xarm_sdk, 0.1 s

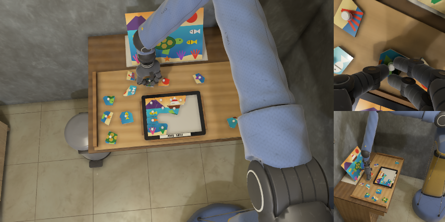R 318 -858 44, 1 0 -100, -96 -29 -1, 1, tips 0 -12 176, 15 15 178, -15 8 177. Base. Camera 322 -210 1348, -5 -35 -94, -99 14 0
arm.set_servo_cartesian([318.3, -857.9, 43.6, -179.5, -0.1, -73.0])
arm.set_gripper_position(4)
arm.move_thumb(0.0, -11.6, 176.4)
arm.move_index(15.2, 15.4, 177.9)
arm.move_middle(-15.2, 7.9, 177.3)
base.move(0.0, 0.0, 0.0)

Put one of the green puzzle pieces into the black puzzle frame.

arm.set_servo_cartesian([317.2, -851.6, 60.8, -179.5, -0.1, -73.0])
arm.set_gripper_position(0)
arm.move_thumb(0.0, -8.5, 175.1)
arm.move_index(15.2, 10.4, 176.9)
arm.move_middle(-15.2, 7.6, 177.3)
base.move(0.0, 0.1, 0.0)
